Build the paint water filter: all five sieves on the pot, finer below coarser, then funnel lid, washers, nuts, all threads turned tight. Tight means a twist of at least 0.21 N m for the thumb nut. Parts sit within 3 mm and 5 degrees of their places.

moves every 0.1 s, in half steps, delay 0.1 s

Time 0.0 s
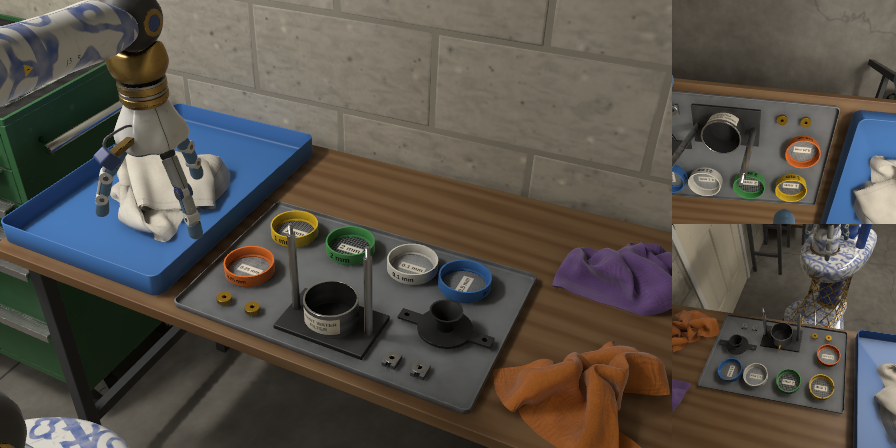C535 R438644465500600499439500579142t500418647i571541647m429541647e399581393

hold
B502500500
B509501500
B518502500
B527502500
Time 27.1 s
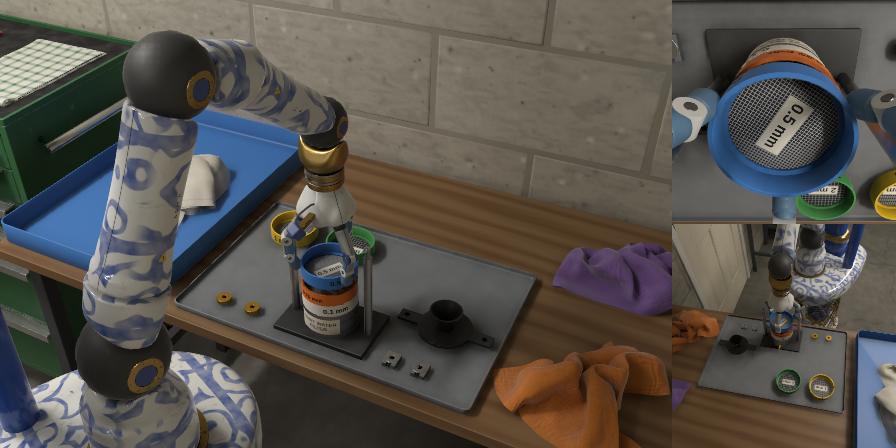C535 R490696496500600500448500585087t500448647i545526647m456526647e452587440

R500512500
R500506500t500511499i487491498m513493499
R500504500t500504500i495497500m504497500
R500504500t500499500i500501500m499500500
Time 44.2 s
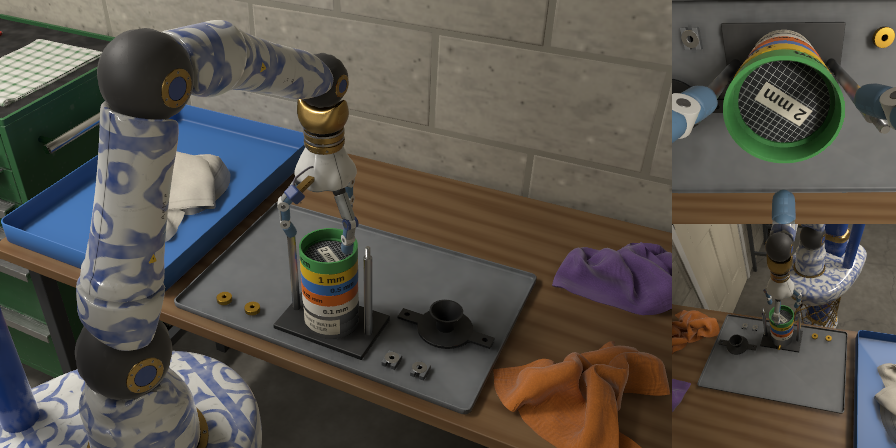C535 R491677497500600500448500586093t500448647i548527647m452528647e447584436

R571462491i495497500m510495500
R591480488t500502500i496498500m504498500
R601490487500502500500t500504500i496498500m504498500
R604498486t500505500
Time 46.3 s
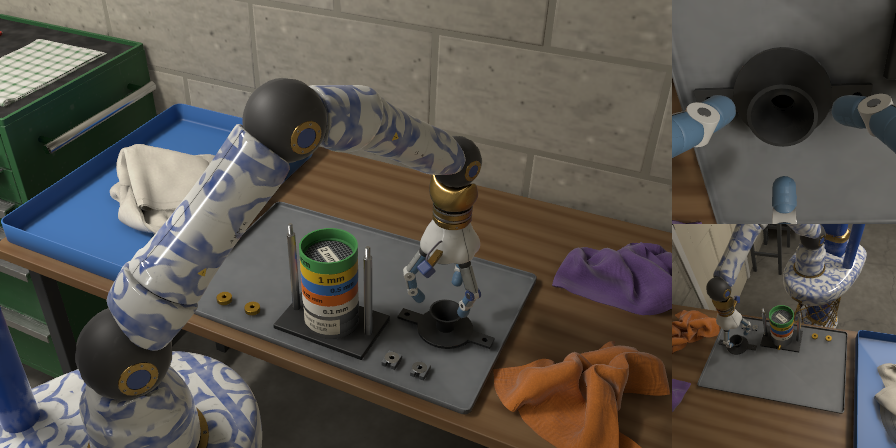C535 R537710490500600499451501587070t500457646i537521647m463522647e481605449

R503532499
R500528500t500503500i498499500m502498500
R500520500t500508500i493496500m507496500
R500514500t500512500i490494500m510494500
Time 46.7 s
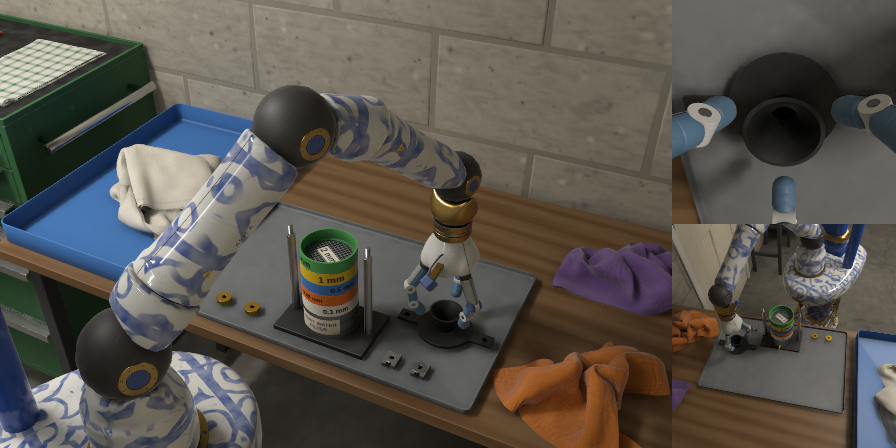C535 R537716490500600499448500585067t500458647i536521647m464521647e483608450

Rt500512500i490494500m510494500
Rt500505500i496498500m504498500
Rt500502499i496498499m503498499
R500500500t500505498i492494497m507496497
R500498500t500507497i490493496m510494496
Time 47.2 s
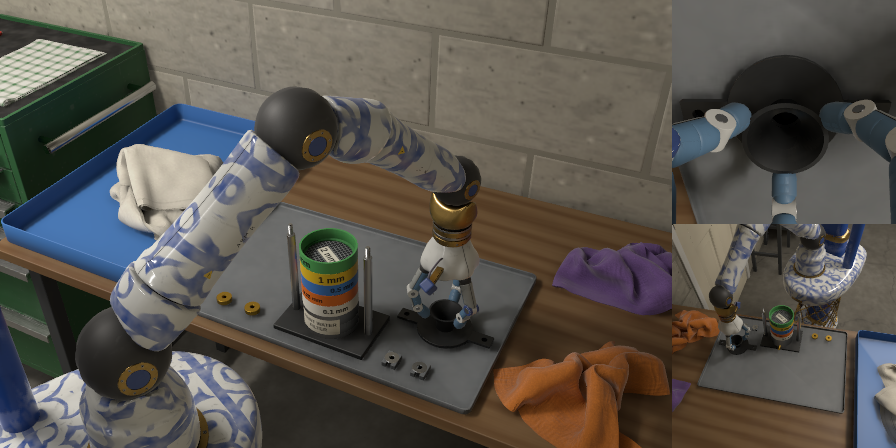C535 R537717490500600499448500585050t500467647i529518647m471517647e484608450

R500486500
R500470500m508496498
R500450500
R498432499
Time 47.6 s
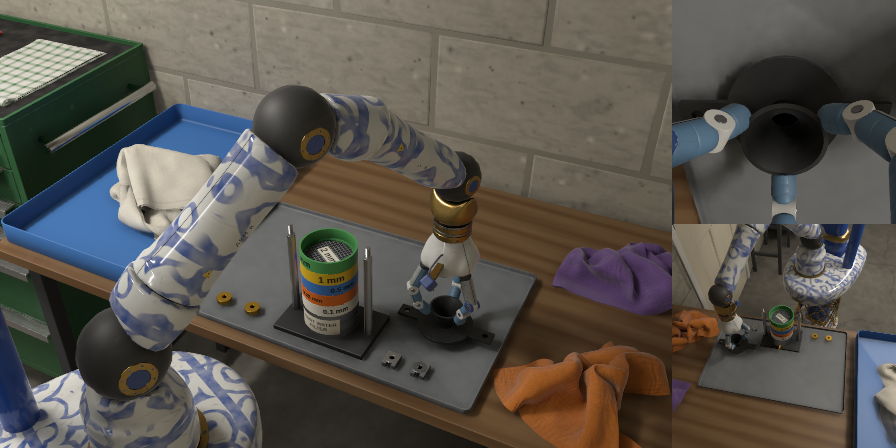C535 R537715490500600499448501585048t500468646i528516646m473515646e483607450

R498412499
R498396499
R491392500
R483394502
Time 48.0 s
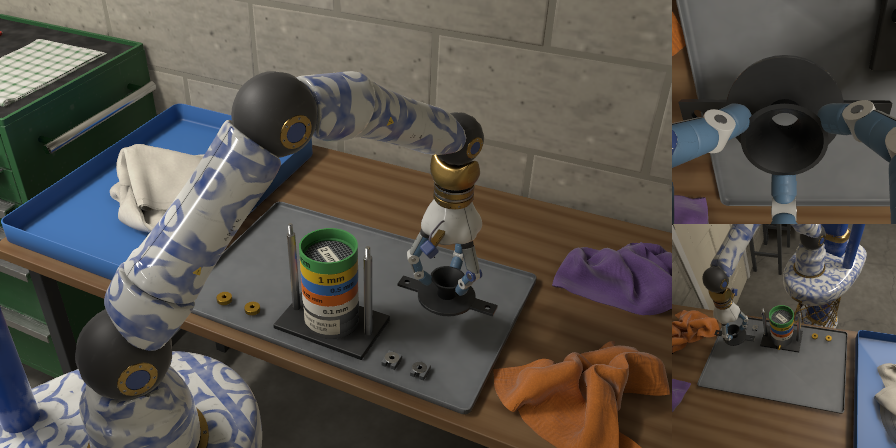C535 R537697490500600500448500585048t500468646i528516646m473516646e477601446

R469398503
R456402505
R437416506
R422430509
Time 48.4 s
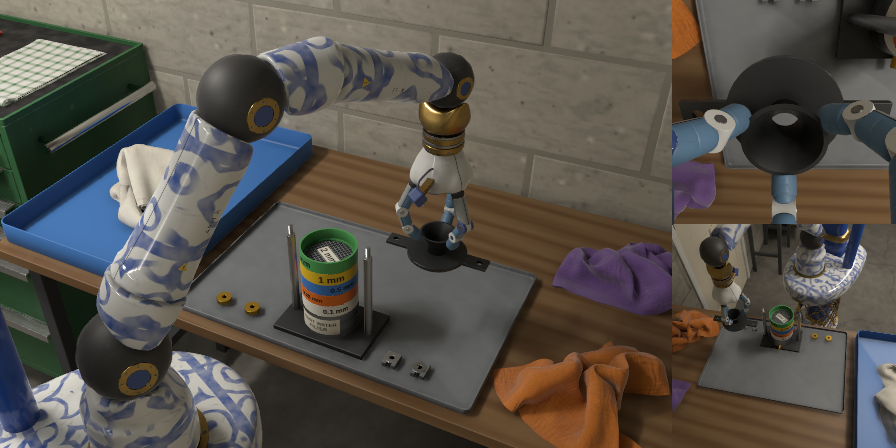C535 R531675491500600499448501585048t500468646i528516646m473516646e469594442

R407446511
R400462511i492493497
R395474513
R395480513
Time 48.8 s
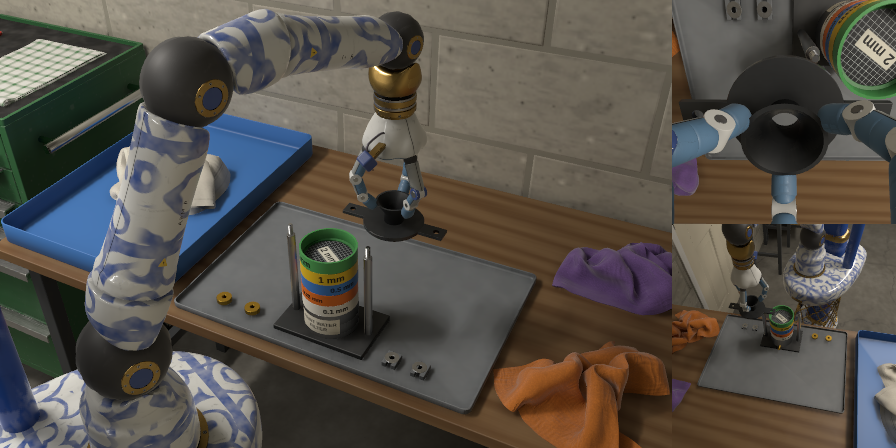C535 R513663493501600499448501585048t500468646i528516646m473516646e455587437

R407492511
R424502509
R453514506
R476522503m506495497
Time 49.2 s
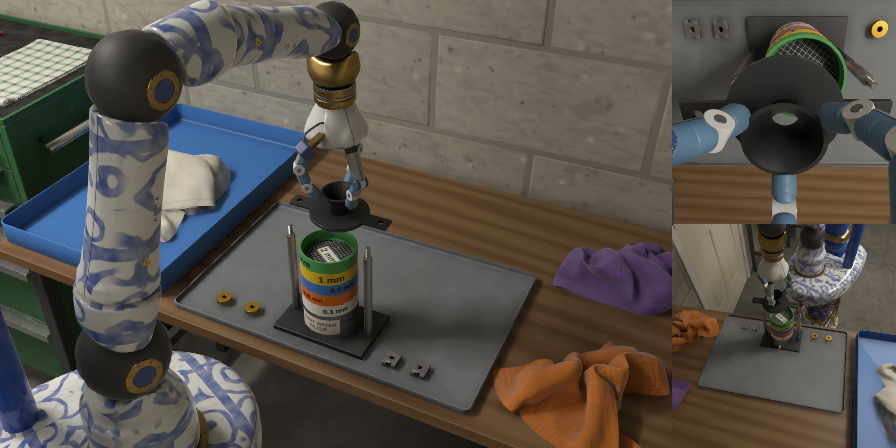C535 R493661496501600499448501585048t500468646i528516646m473516646e444583432

R493516501
hold
R500500500
hold
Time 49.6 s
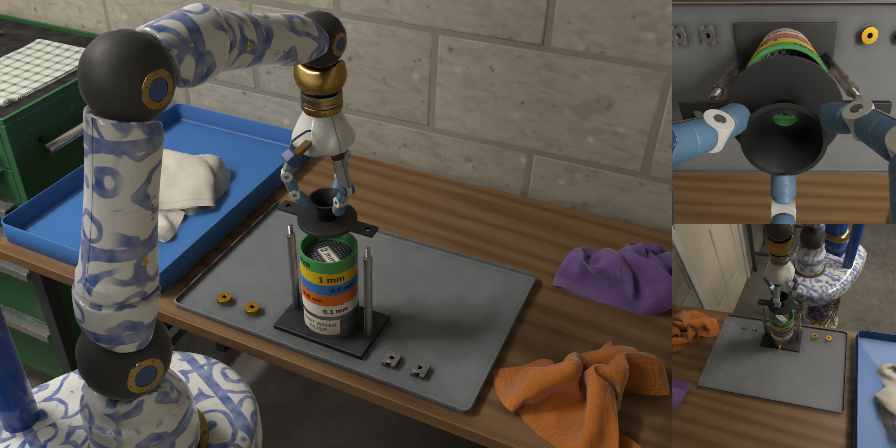C535 R490664496500600499448501585048t500467646i528516646m473515645e443583432

R502502501
R501510503497502501500
R500522504494502499500
R500526504
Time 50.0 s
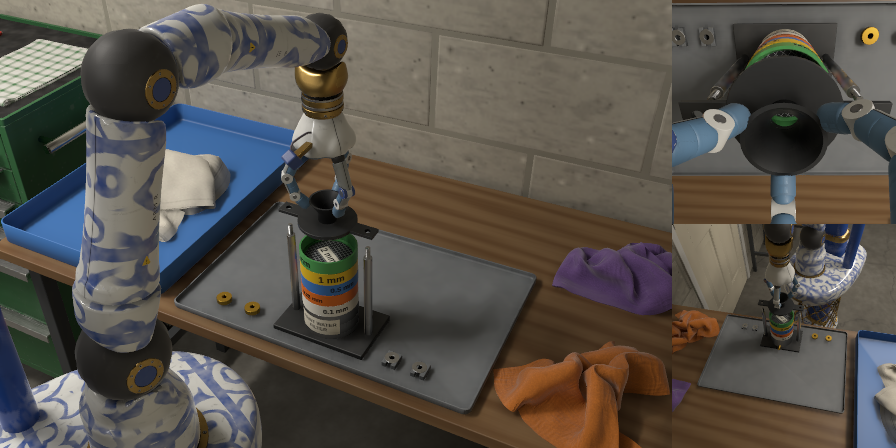C535 R490666496500600498449502586048t500467646i528516646m473515645e444583433

R500526500
R499522497
R500520500
R499516502
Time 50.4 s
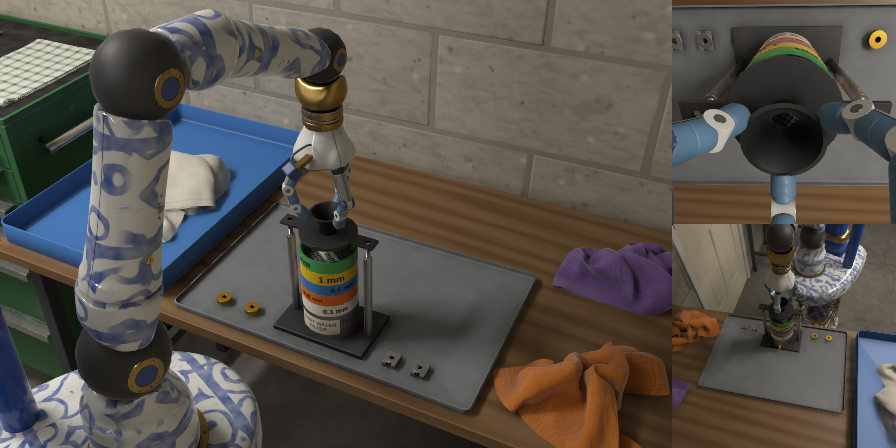C535 R490671496501600496449503586048t500467646i528516646m473515645e446584435

R500512500
R500510500
R500508500
hold
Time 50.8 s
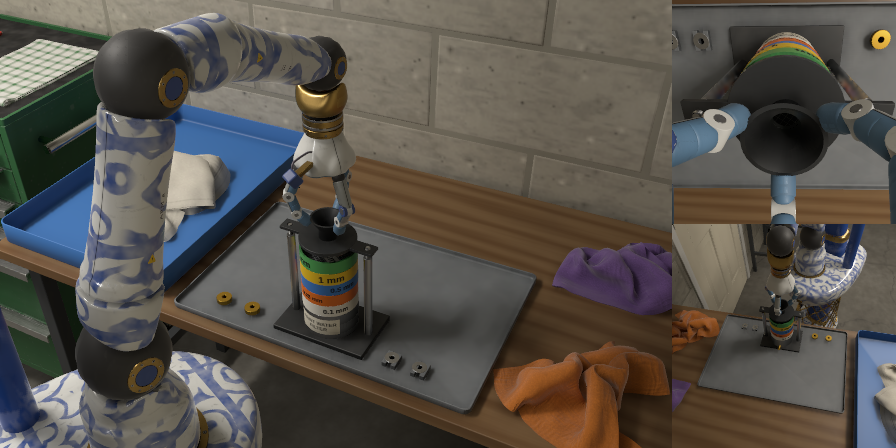C535 R490674497501600496449503586047t500467646i528515646m473515645e446584435

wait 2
R501500498
R503504499
R503506499
R500508500
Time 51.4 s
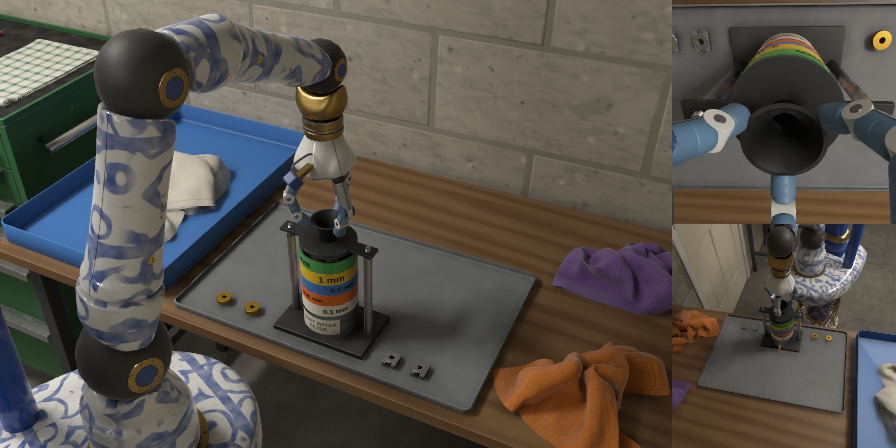C535 R490675496501600496449503586047t500467646i528515646m473515645e447584435

R500508500t500508498m505496499
R500506500
hold
hold
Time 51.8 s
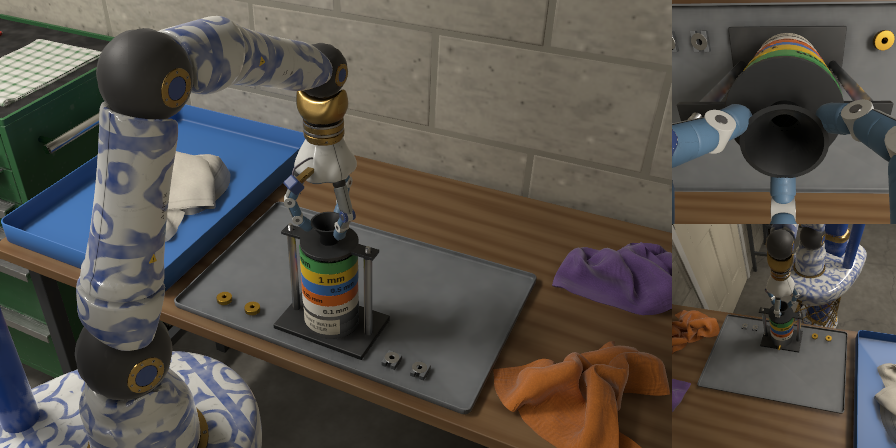C535 R490676496501600496449503586046t500469646i528515646m474514645e447584436

hold
R498496499501500503500
R498494499
R498492499
R500494500502502501500
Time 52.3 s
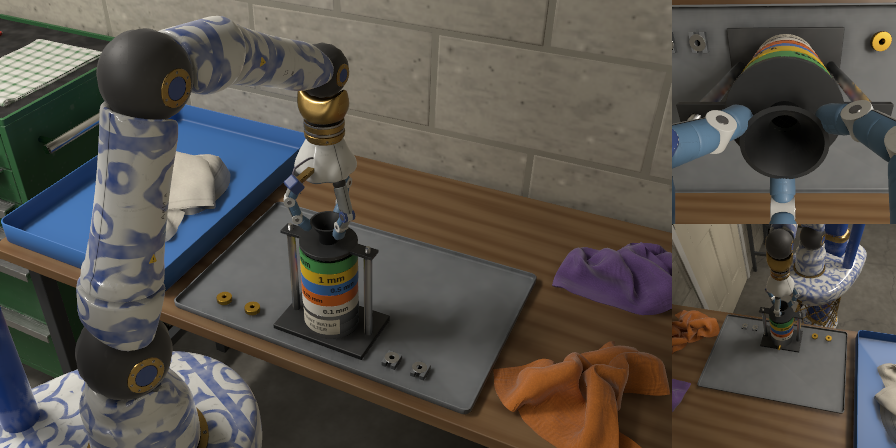C535 R490676496499600497448502586045t500469646i527515646m474514646e447584436

R500496500
R500498500500500500500
Ri493493497m505498499
hold
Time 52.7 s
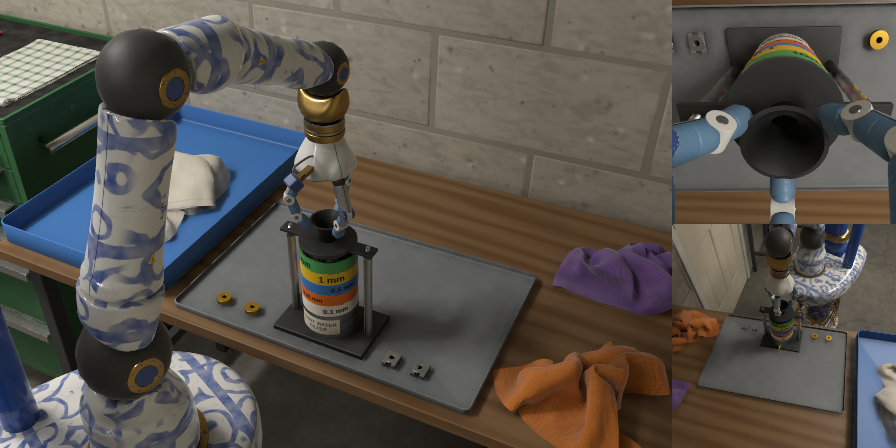C535 R490675496499600497449502586045t500469646i527515646m474514646e447584435

hold
R500502500
R500504500
R500506500
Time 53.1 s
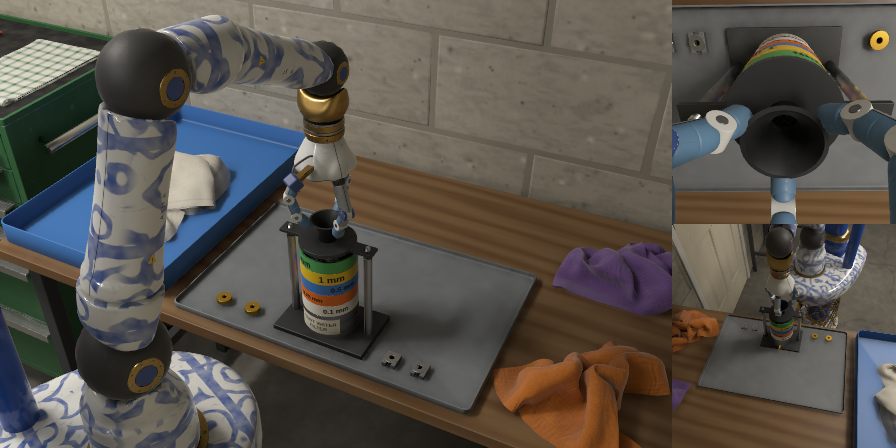C535 R490675496499600497449502586045t500469646i527515646m474514646e447584435

R500508500
R500508500
R500506500
hold
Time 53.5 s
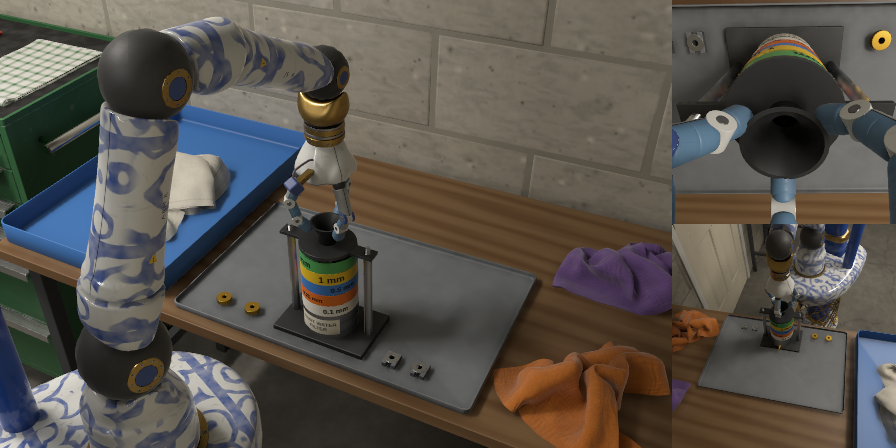C535 R490677496499600497449502586044t500469646i527514645m474514646e447584436

hold
hold
R499496497505500496500
R499492497508502490500
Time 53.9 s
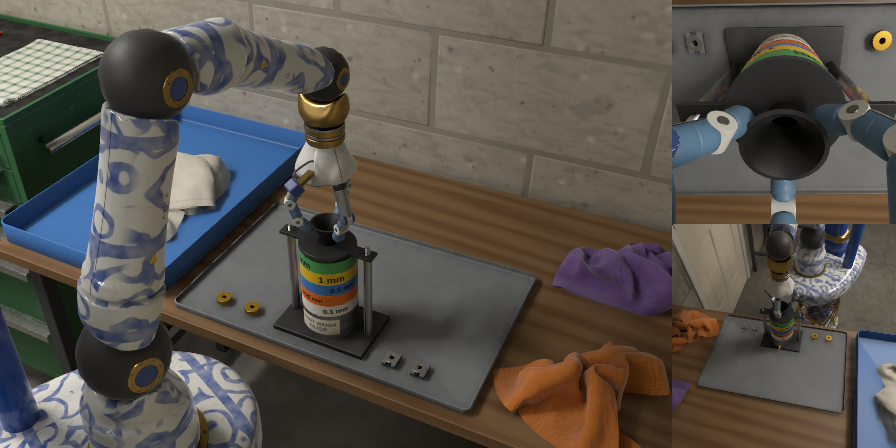C535 R490677496499600498449502586043t500470646i526513645m474514646e447584436

R498490499
R500492500i494496498m504497498
hold
R500498500
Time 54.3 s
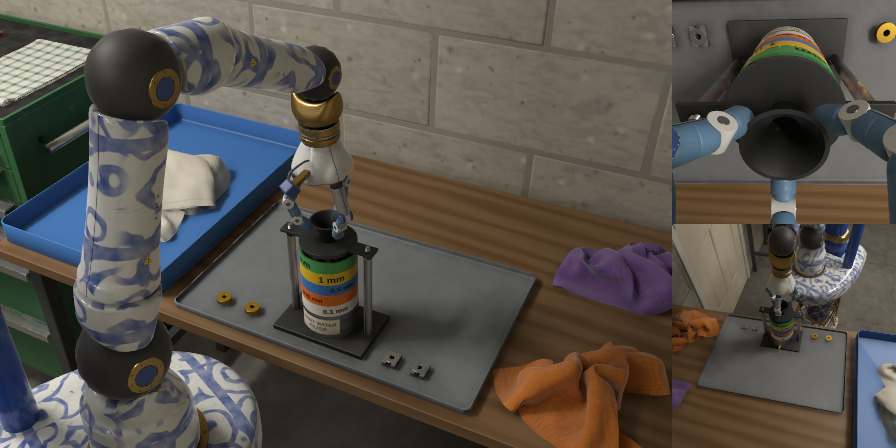C535 R490676496503600500450501586043t500470645i526514645m475514645e444583434

hold
hold
R500502500
R500504500
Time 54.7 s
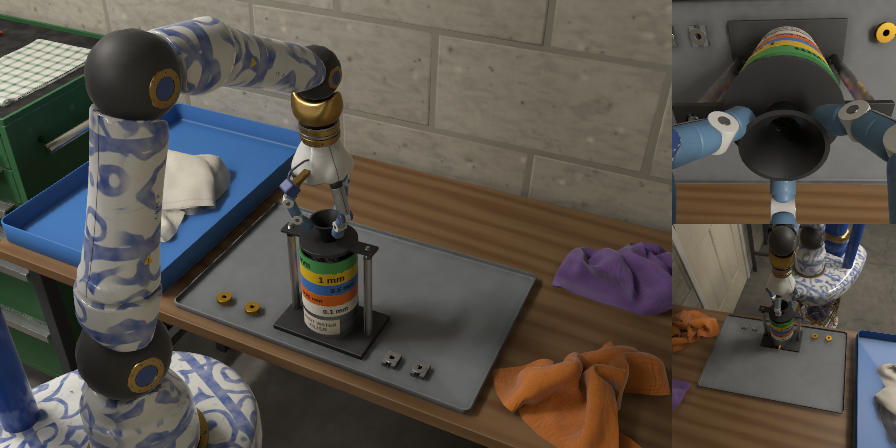C535 R490676496503600500450501586042t500471645i526514645m475514645e445583434

R500506500
R500506500i493496498
R500508500
R500506500
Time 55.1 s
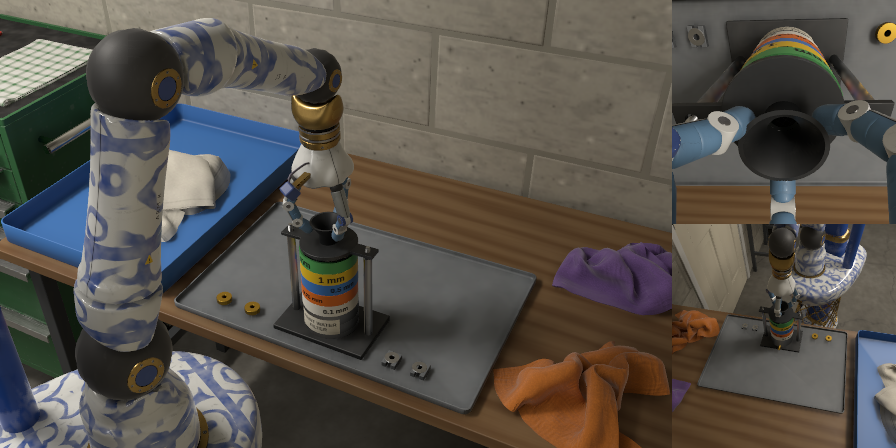C535 R490677496503600500450501586042t500471645i526514645m475514645e445584434

Rt500507498i491495497m507496498
R500500500i492495498
Ri492495498
hold
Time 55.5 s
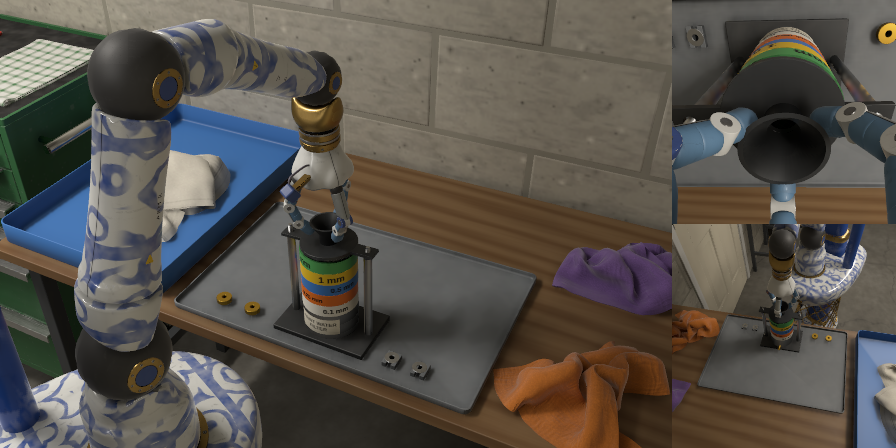C535 R490678496503600500450501586039t500473645i524513645m476513645e445584434

hold
R501496498505500503500
R501492498508498507500
R501492498
R500494500501500503500
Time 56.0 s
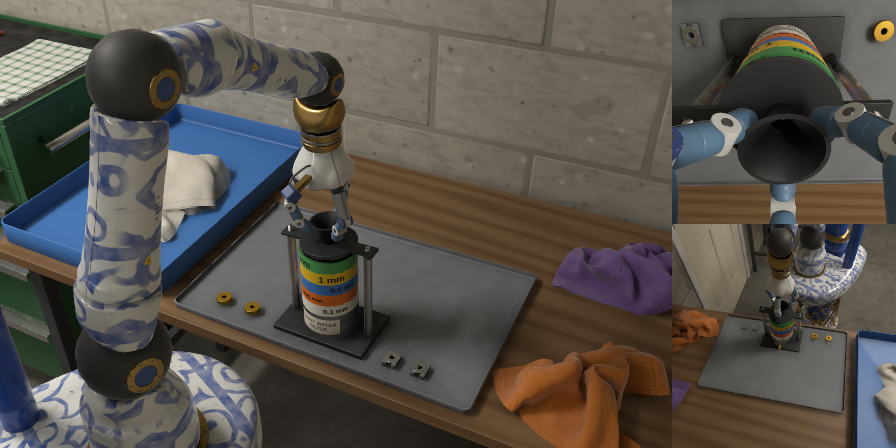C535 R490677496501600503449498586038t500473645i524513645m476513645e445583433

hold
hold
hold
R500502500
R499504502
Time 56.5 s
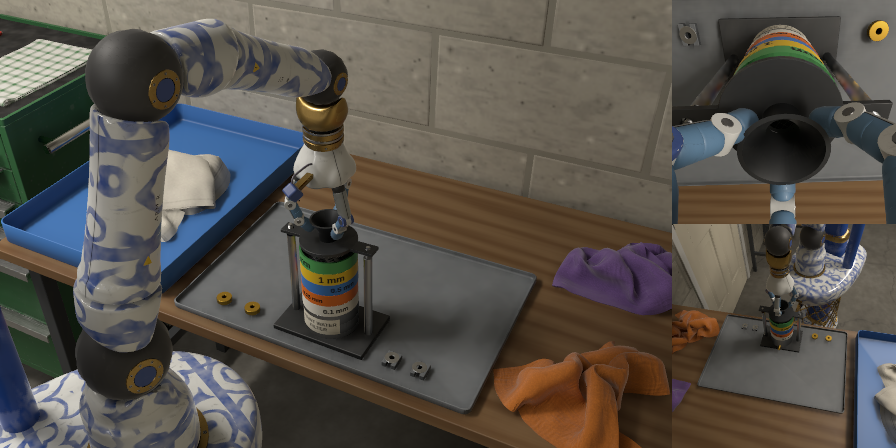C535 R490677496500600504449497586038t500473645i524513645m476513645e445583433

R499506502
R500508500
R500508500i492496497m507498499
R500506500
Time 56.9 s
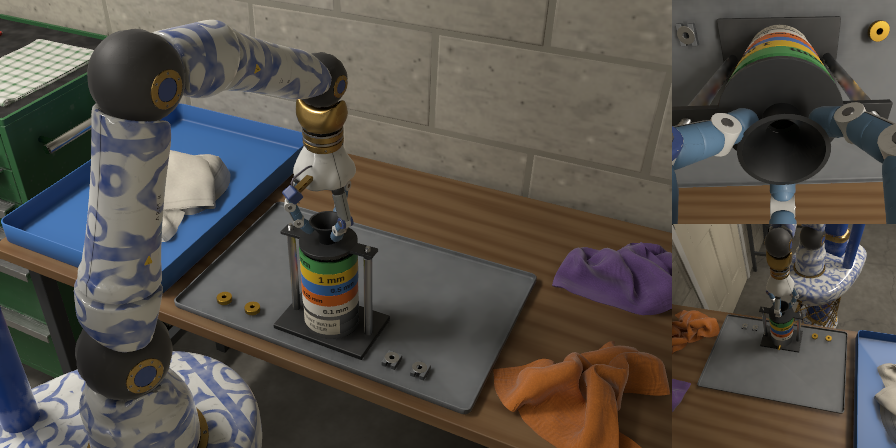C535 R490678497500600504449497586038t500473645i524513645m476513645e445584434

hold
Rm506497498
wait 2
R500500500t500501500i495498499m503498499
Rt500487505i508505504m490506504
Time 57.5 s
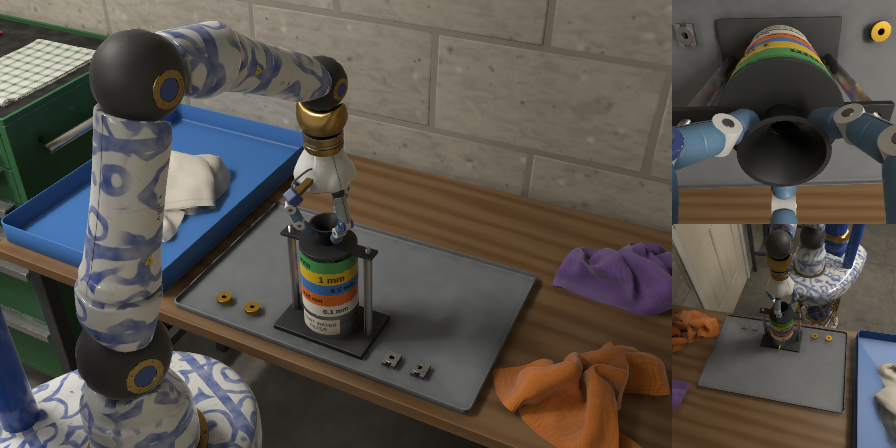C535 R490679497500600504449497586036t500474645i523513645m477513645e446584434

Rt500466507i525515506m474515506
Rt500453503i540524503m458525502
Rt500462498i539523498m465521498
Rt500479495i526515495m477514495
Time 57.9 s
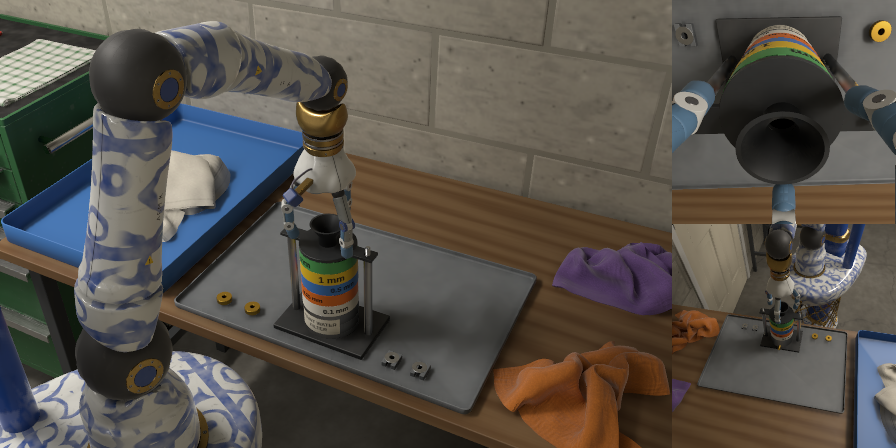C535 R490679497500600504449497586110t500434651i553531651m446531651e446584434

Rt500490496m488507496
Rt500494498m494503498
hold
Rt500498500
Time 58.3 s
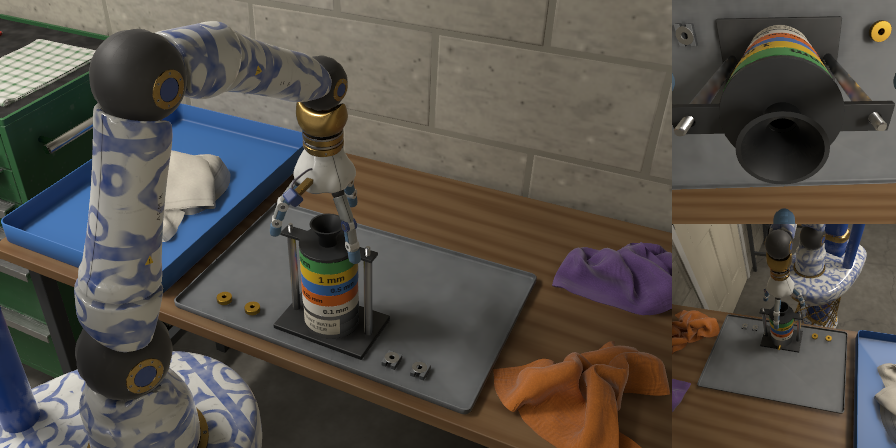C535 R490679497500600504449497586142t500418647i571541647m430541647e446584434

Rt500504500i499499500m501499500
R498494499t500512500i494496500m506497500
R499486497t500512500i490494500m510494500
R501478498t500510500i491495500m509495500
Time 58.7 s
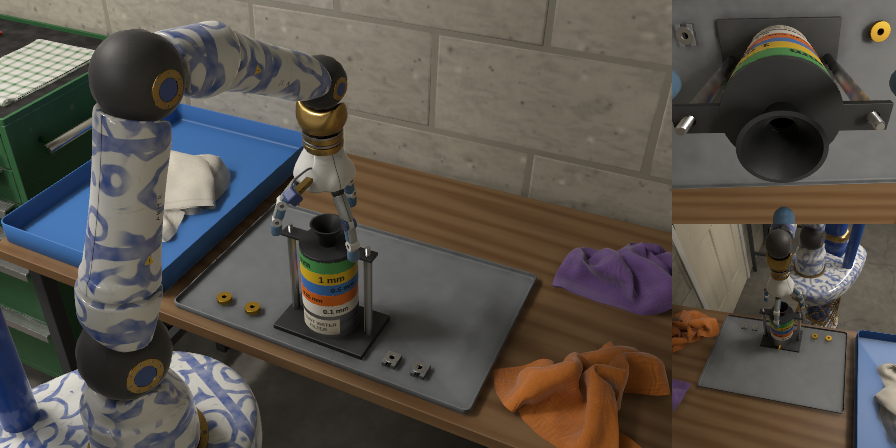C535 R490678497500600504449497586136t500426647i566538647m433538647e445584434

R503474499t500507500i491495500m509495500
R505470496500498500500t500506500i491495500m509495500
R510470490500496500500t500505500i491495500m509495500
R518476485500494500500t500505500i491495500m509495500
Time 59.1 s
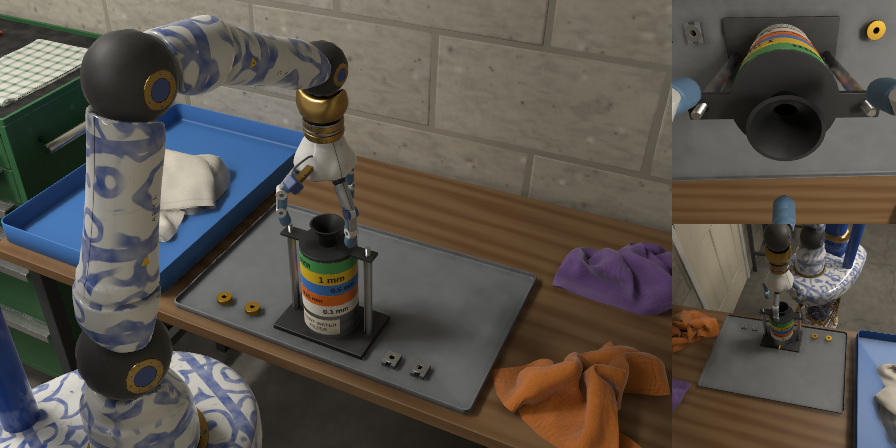C535 R490672496500600504448497586111t500435647i555532647m445532647e444583432

R521482482498494499500t500506500i491495500m509495500
R527492476497494501500t500507500i491495500m509495500
R532500472498492499500t500508500i491494500m509495500
R537508470500490500500t500508499i490494496m510494496
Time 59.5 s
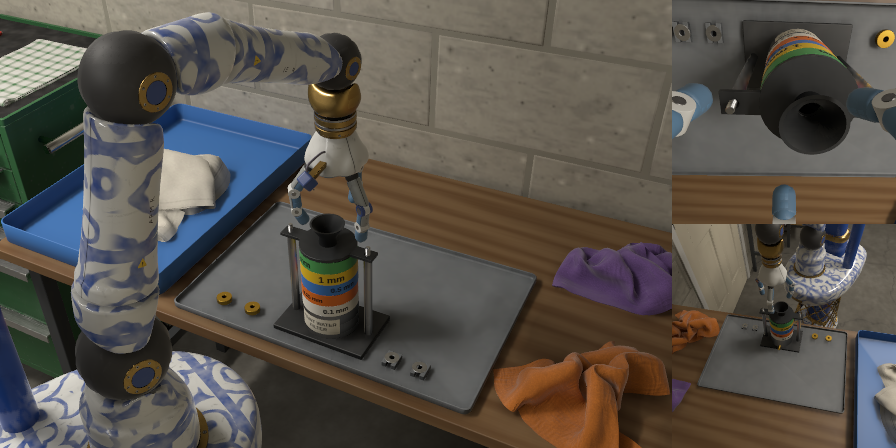C535 R495669491500600503444497583090t500443647i544526647m456526647e444583431

R535512469500490500500t500508499i490494492m510494492
R537516470498490499500t500508500i490494489m510494489
R536520467498488499500t500510496i490494489m510494489
R536522467498488499500t500512492i490495493m510494493
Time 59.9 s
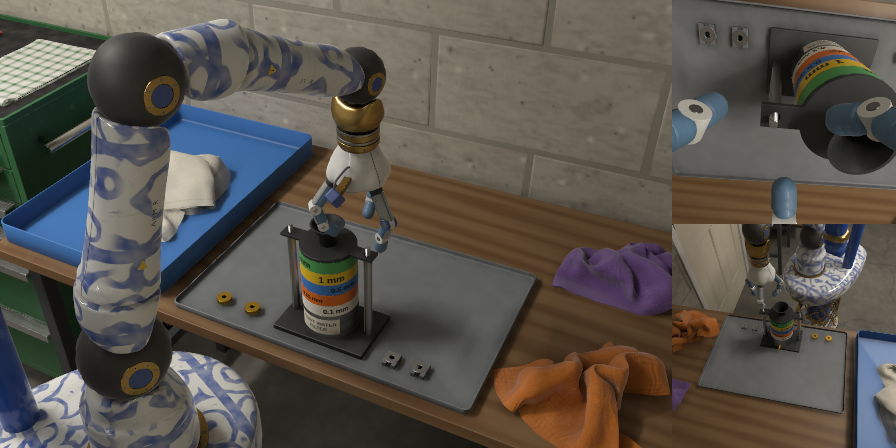C535 R503672485500600503438498578062t500453646i531517638m469518638e446583431

R535524469498488499500t500512489i491495497m509495497
R534526471498488499500t500512490
R533528473498490499500t500509494i495497500m505497500
R533530473498490499500t500507498i496498500m504498500
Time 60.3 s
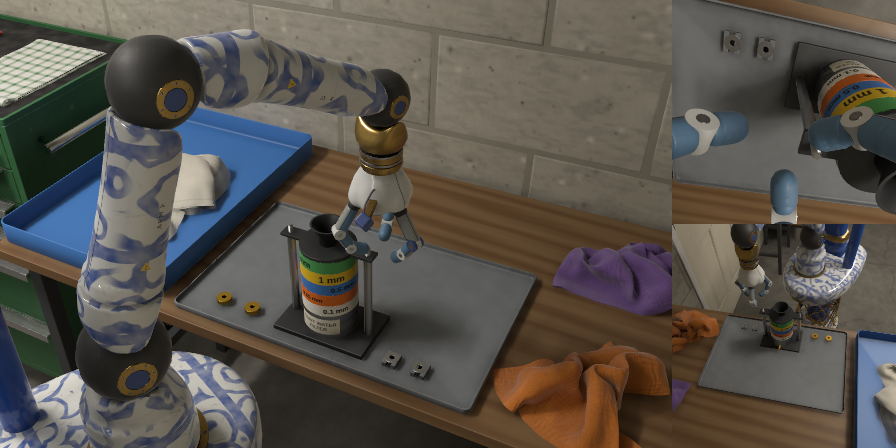C535 R510678478499600502431498573037t500469634i521512633m479512633e450584431

R531532474498488499500t500505500
R528536474498488499500t500504500
R526536478498488499500t500504500
R524540481498488499500t500504500
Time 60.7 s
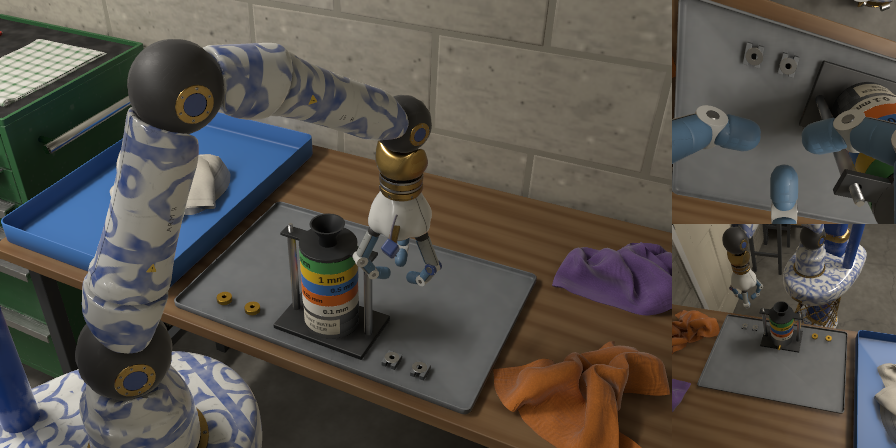C535 R517685473499600500425499567028t500476633i518510633m482511633e455586432

R521544482500488500500
R518544485500490500500
R515546485498490499500
R513548489499488497500
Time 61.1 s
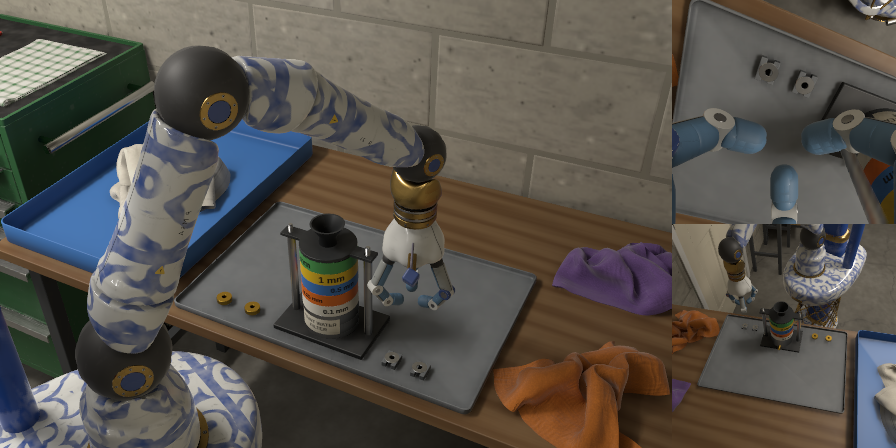C535 R521694469499600500420499560025t500479633i518510633m482510633e461588433

R511550492501488498500
R507550495500488500500
R505550496500490500500
R501550498500492500500
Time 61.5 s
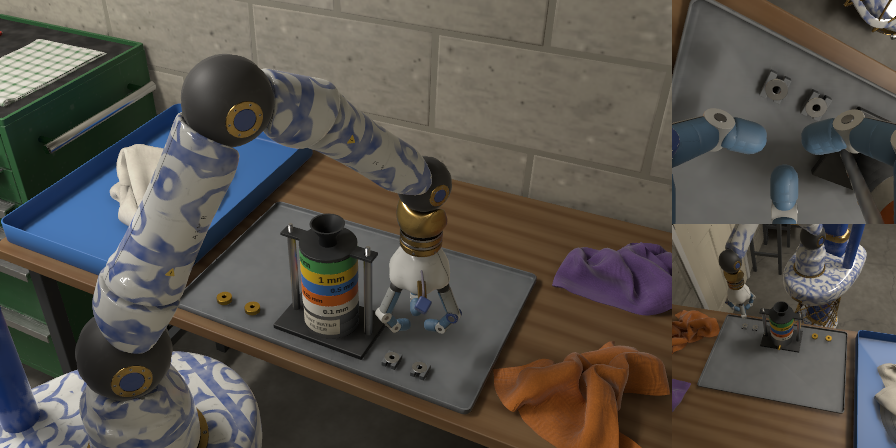C535 R523705467499600500415499553025t500479633i518510633m482510633e468591435

R499546502501492498500
R498542504
R496536503500496500500
R497528501
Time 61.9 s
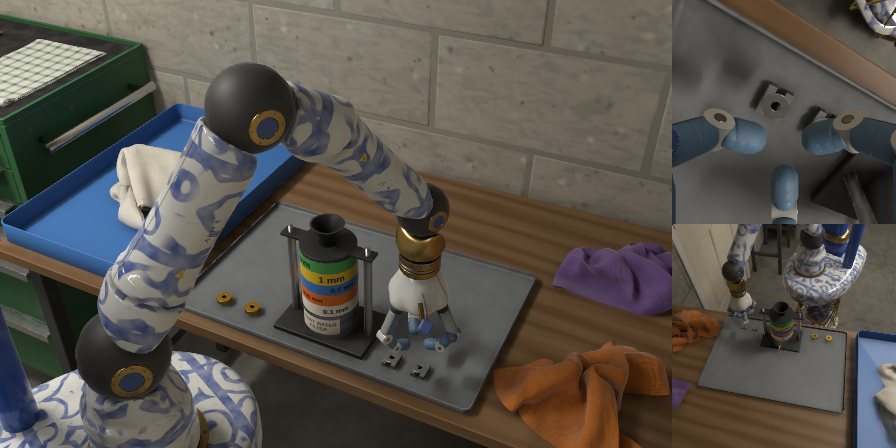C535 R523715468499600500413499549025t500479633i518510633m482510633e473595437

R499524502
R499518502
R499514502
R497508501
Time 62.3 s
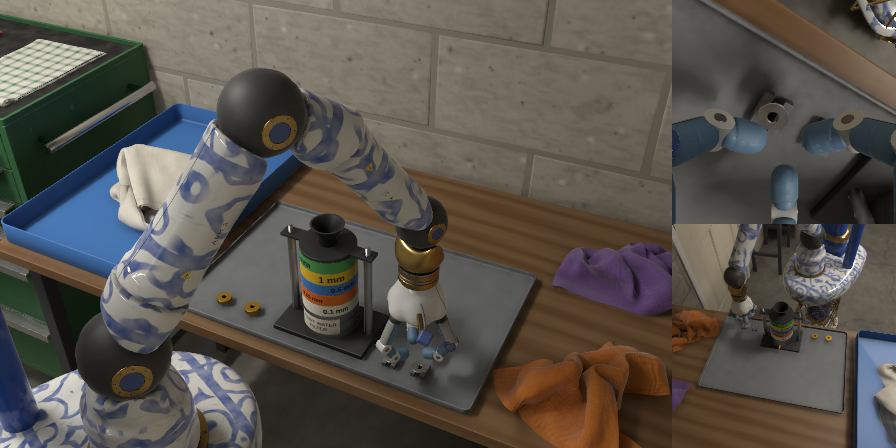C535 R522720468499600500412499548025t500479633i518510633m482510633e476597438

hold
hold
hold
R505504498
R510510499
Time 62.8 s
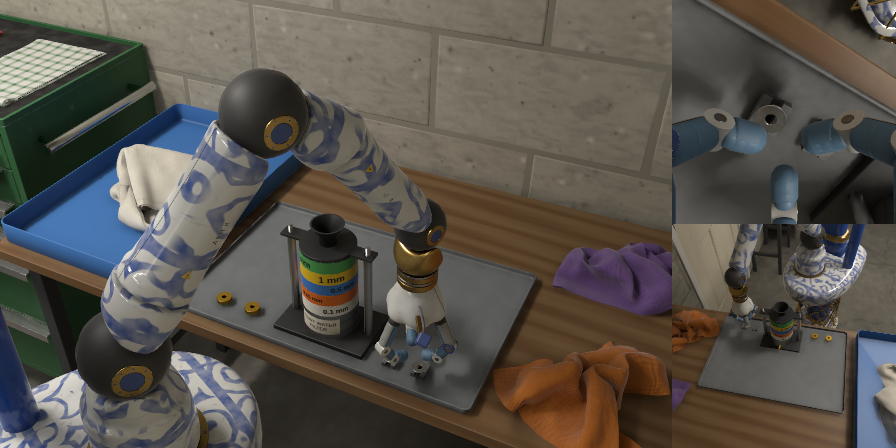C535 R522720468499600500412499548025t500479633i518510633m482510633e476597438

R513518498
R511524497
R505524498
R501518498
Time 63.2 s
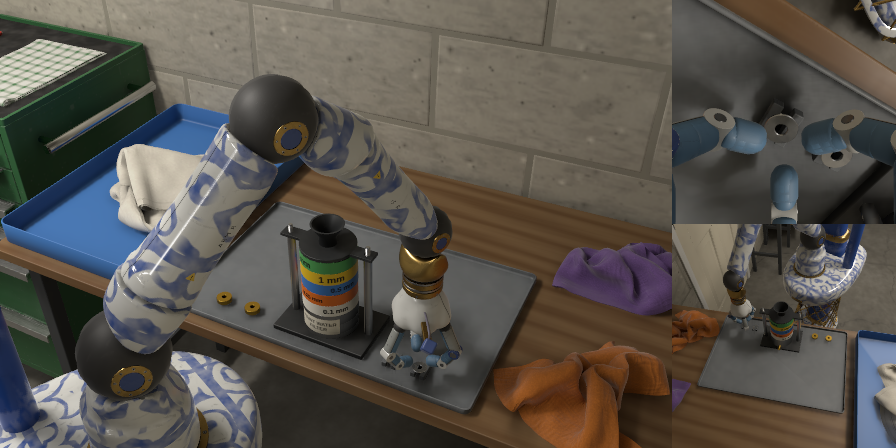C535 R524724468499600500412499548025t500479633i518510633m482510633e479600439

R500514500
R500510500
R500508500
hold
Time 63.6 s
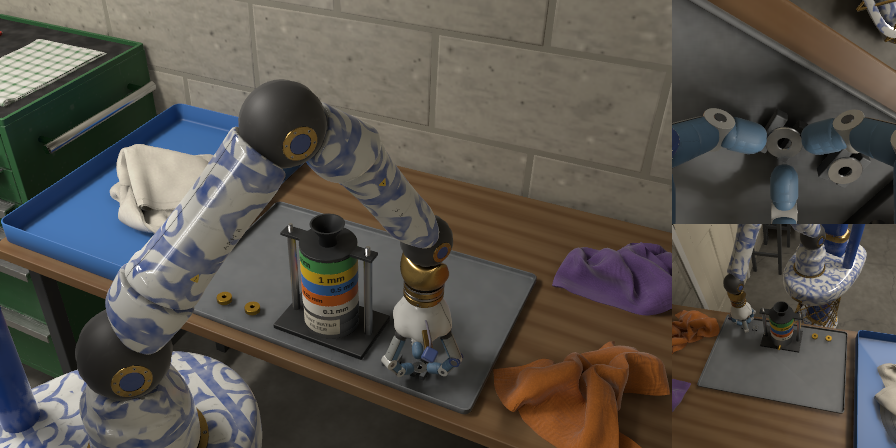C535 R524727468499600500412499548025t500479633i518510633m482510633e481601440

R500502500
Rt500503500i497498500m503498500
Rt500505499i496497500m504497500
Rm504497500
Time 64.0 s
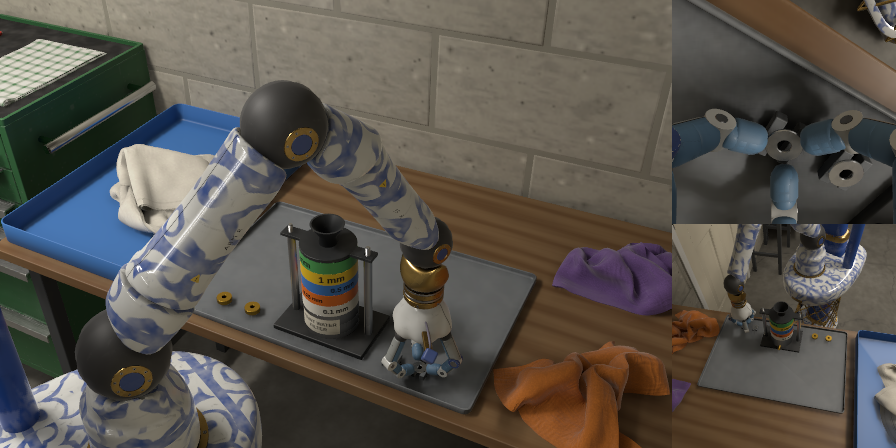C535 R524728468499600500412499548022t500481633i516510633m484510633e481602440

Rt500501498i499499498m501499498
Rt500502497i497499497m503499497
hold
Rt500504498i496498498m504498498
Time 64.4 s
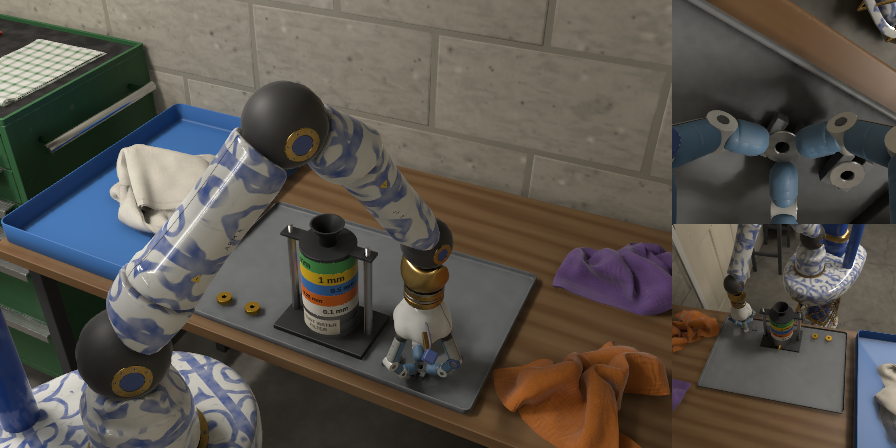C535 R524728468499600500412499548019t500481632i514508631m486508631e481602440

Rm503498499
Ri497498499
hold
hold
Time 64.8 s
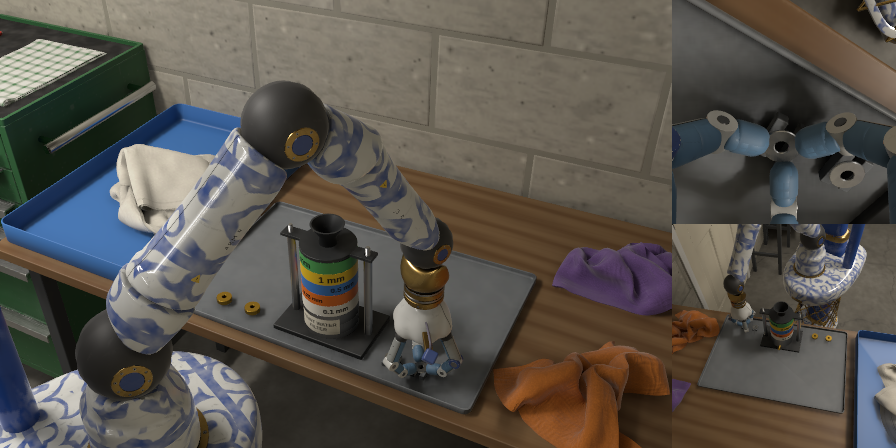C535 R524728468499600500412499548018t500481632i514508632m486508632e481602440

R500494500
R498486499
R498476499
R500466500
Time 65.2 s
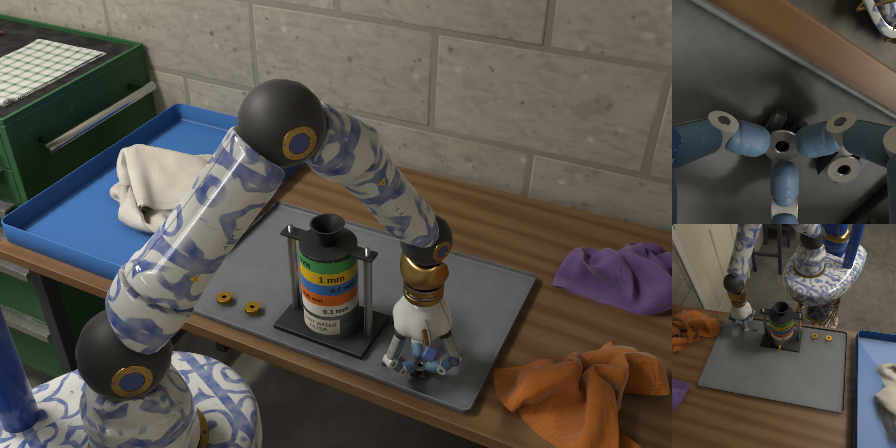C535 R524726468499600500412499548018t500482632i514508632m486508632e481601440

R499444502e466474495
R495424504e456466489
R491408509
R489400512
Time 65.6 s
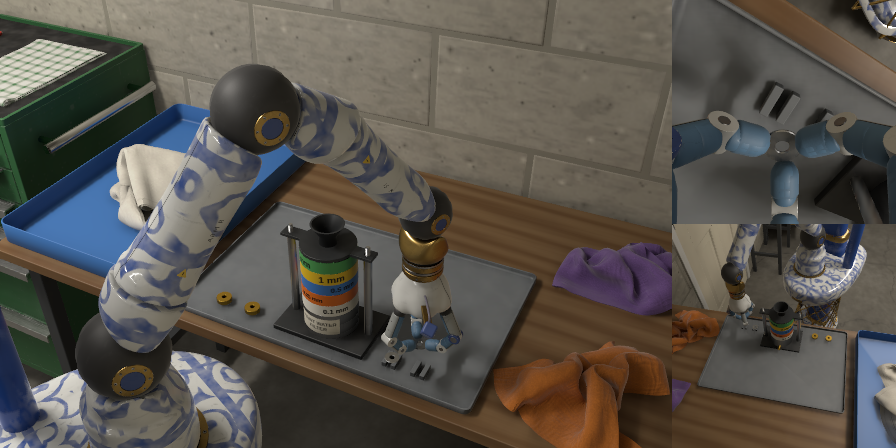C535 R524713468500600500412500548018t500482632i514508632m486509632e474596438

R483398518
R475400525
R465406535
R457416545
